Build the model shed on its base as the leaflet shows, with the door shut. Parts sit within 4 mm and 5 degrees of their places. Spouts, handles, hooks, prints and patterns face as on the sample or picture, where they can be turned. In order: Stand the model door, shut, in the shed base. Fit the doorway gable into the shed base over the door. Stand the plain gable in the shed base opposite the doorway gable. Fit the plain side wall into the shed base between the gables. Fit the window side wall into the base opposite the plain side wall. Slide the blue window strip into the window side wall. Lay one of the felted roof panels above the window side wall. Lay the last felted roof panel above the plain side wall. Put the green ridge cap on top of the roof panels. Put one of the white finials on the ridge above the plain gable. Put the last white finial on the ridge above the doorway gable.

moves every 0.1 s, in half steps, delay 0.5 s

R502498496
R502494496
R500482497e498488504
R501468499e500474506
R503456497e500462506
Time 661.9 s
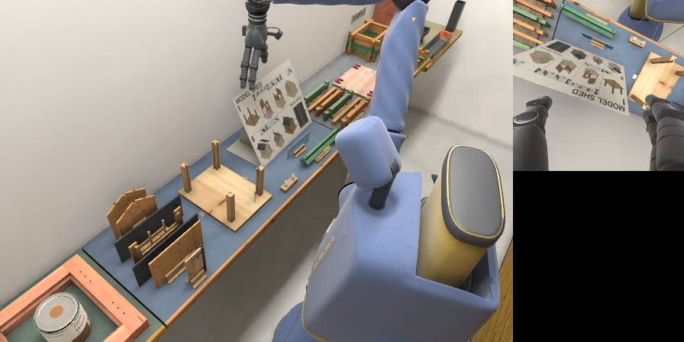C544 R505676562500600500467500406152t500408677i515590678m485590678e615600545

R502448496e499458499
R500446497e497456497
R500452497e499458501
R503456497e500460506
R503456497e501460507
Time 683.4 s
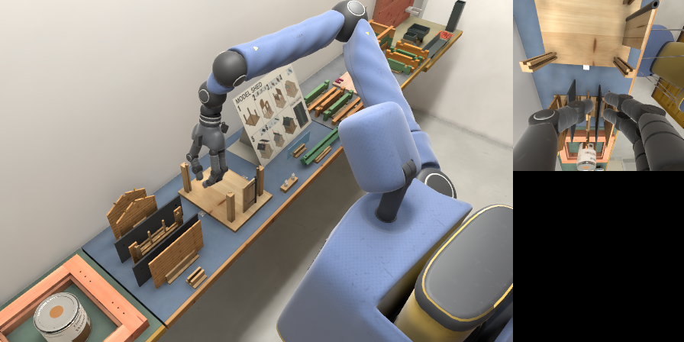C544 R460709462486595473579494439017t500479677i515519678m485519678e568622540

R403484466
R418490469
R440500476499500504500
R467510487
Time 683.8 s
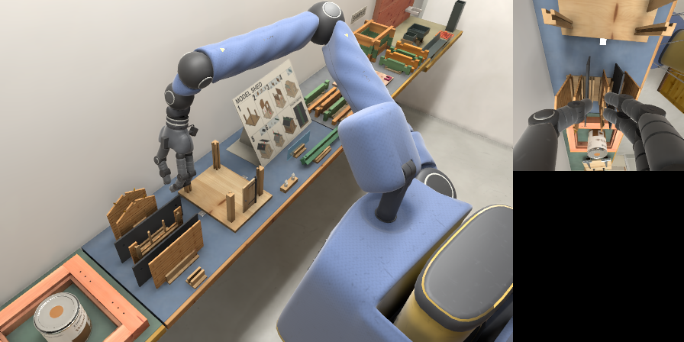C544 R435705454483595472579496439018t500479677i515519678m485519678e549620530

R488514496
hold
hold
R501498496
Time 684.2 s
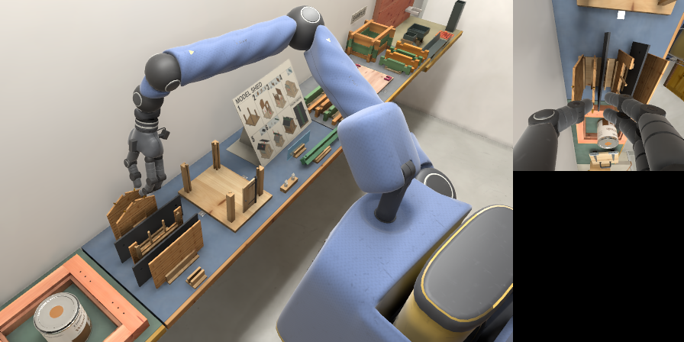C544 R420704449482594472579497438018t500479677i515519678m485519678e536620521

hold
hold
R501508498
R501518498
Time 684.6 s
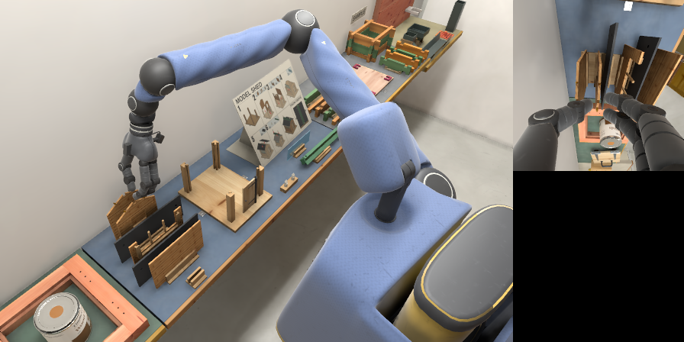C544 R419706449480594472579498438018t500479677i515519678m485519678e535622521

R500532497e495516506
R500540497502502501500
R500540497
R500534497t500504500i500495500m500496500
R500522497t500505500m500495500
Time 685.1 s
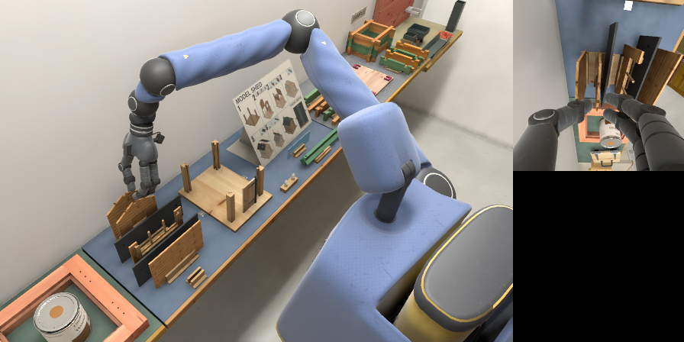C544 R419707449480594472579498438018t500479677i515519678m485519678e534623522

R501512496t500505500i500494500m500495500
R500504497t500505500i500494500m500494500
R500500497t500505500i500494500m500495500
Rt500505500i500494500m500494500
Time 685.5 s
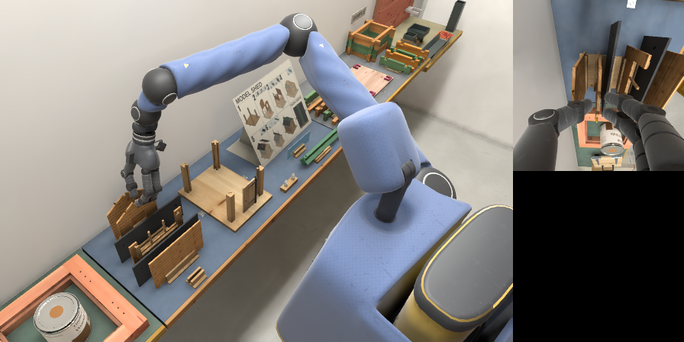C544 R419715449480594472578498437018t500479677i515519678m485519678e533626523

Rt500501500i500499500m500497500
Rt500510495i500492496m500492496
Rt500520489i500484492m500485492
R500498497t500527484i500478489m500480489
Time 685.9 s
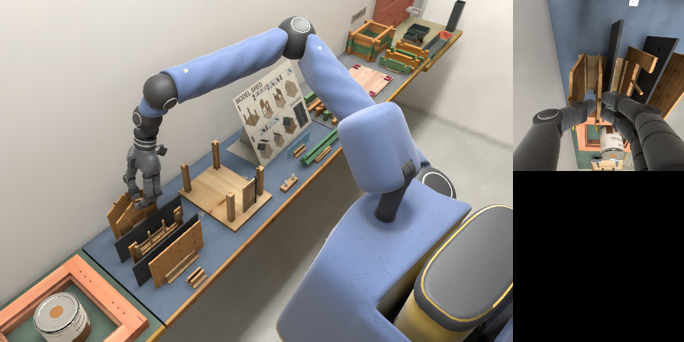C544 R419718449480594472578498437004t500486677i515512679m485512678e533628524

R500490497t500526486i500479490
R500480497m500480490
R500470497
R501464498
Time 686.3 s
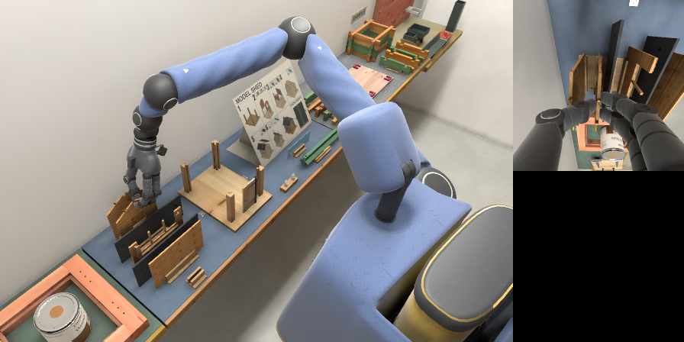C544 R419718449480594472578498437000t500488676i515510678m485510678e533628524

R501458498
R500458497
R498466496
R499478494
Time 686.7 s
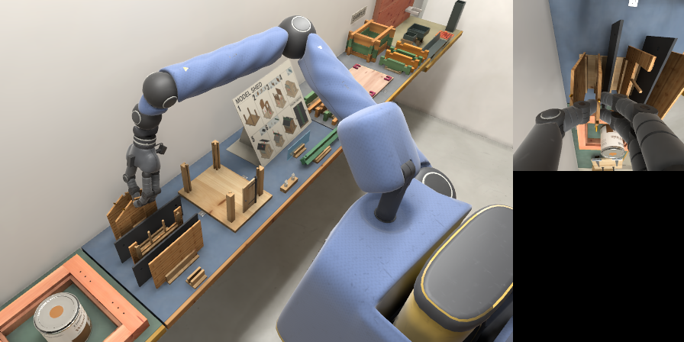C544 R419715449480594472578498437000t500488676i515510678m485510678e534626523

hold
R500496497
hold
hold
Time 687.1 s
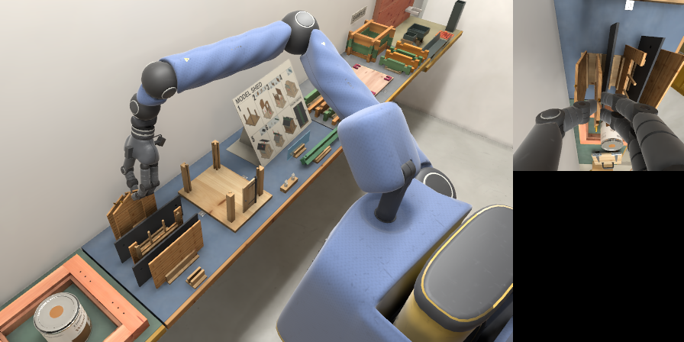C544 R419707449480594472578498437000t500488676i515510678m485510678e535622522

R500486497
R501470498
R504442498e511468489
R510424500e519456485
R530412508
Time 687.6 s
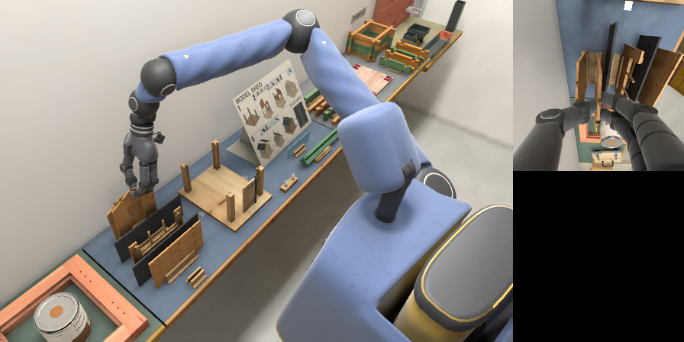C544 R419706449480594472578498437000t500488676i515510678m485510678e535621522

R553418516
R576436528498498499500
R592462535
R599482538e589498548
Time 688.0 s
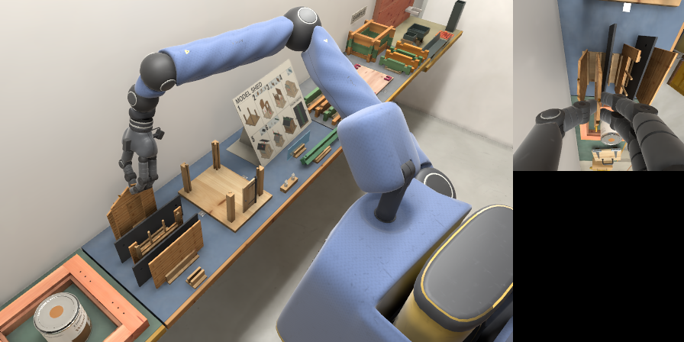C544 R419698449480594472578498437000t500488676i515510678m485510678e538615519

R602490538500500497500e590502547
R603492536e594506545
R603494536e595510543
R603494536498498496500e596510539
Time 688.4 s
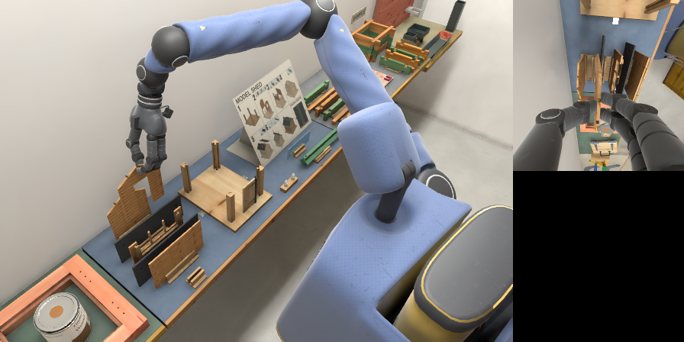C544 R432683454480594472578498438000t500488676i515510678m485510678e552609525

R605492538e599512536
R602492538e600514531
R603492536e605516528
R603492536e604516522
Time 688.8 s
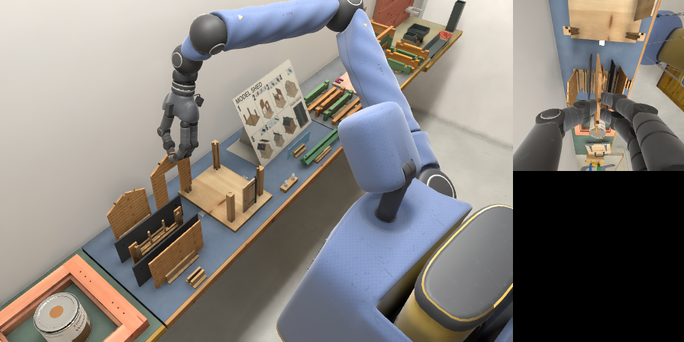C544 R456681463480594472578498438000t500488676i515510678m485510678e572610534

R600494537498498496500e610500509
R590494534e609486496
R578494527e594494496
R553502516e559508502
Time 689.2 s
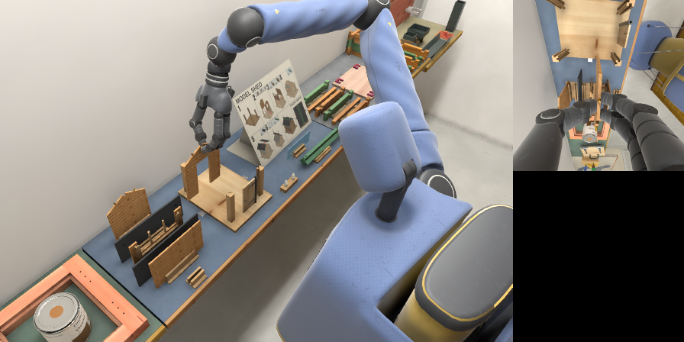C544 R475680470481594471579497438000t500488676i515510678m485510678e594612541

R531512509
R510516503
R503512500i500478489
R500506497501500498500
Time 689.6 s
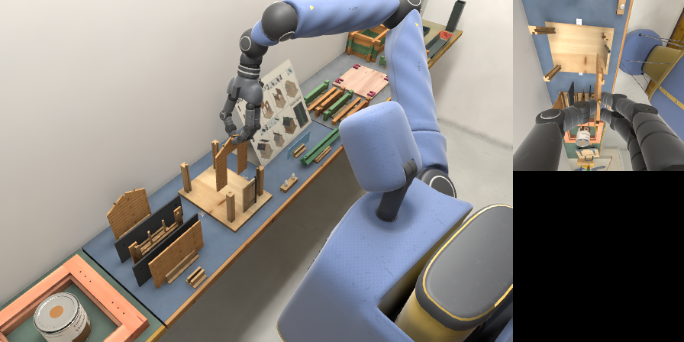C544 R494679478482594470579496439000t500488676i515510678m485510678e616612542

hold
hold
hold
hold
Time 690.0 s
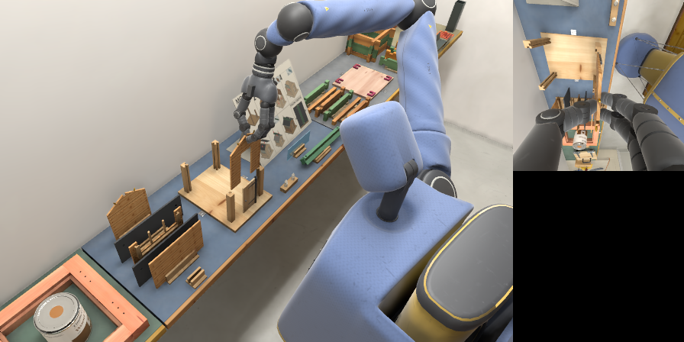C544 R500681480482594470579495439000t500488676i515510678m485510678e620614543

hold
R499496494
hold
hold
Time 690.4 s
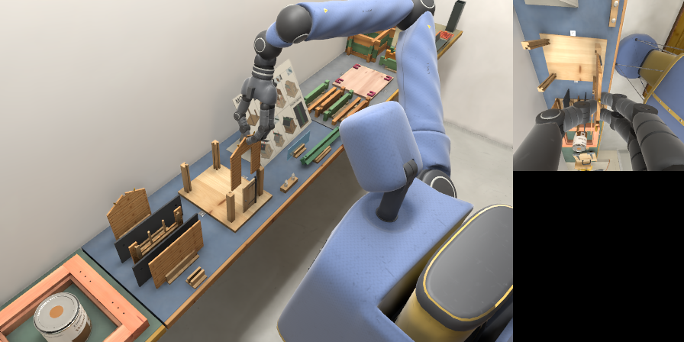C544 R501682480483594470579495439000t500488676i515510678m485510678e620614543

hold
R500502497
R500508497498502499500
R500510497
R500512497
R498516496
R498522496
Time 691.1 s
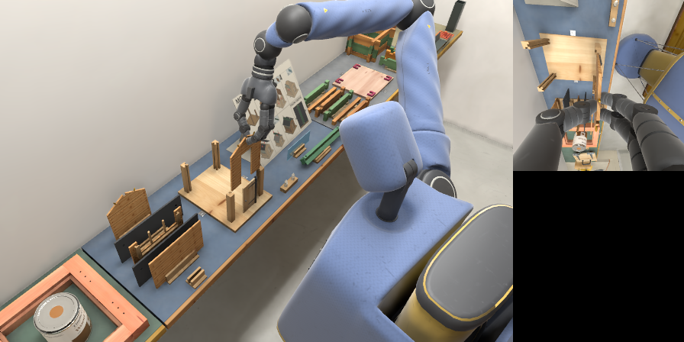C544 R500682480483594470579495439000t500488676i515510678m485510678e619614543

R500538497
R502556497e503530515
R500574497e501538518
R500586497e496546522
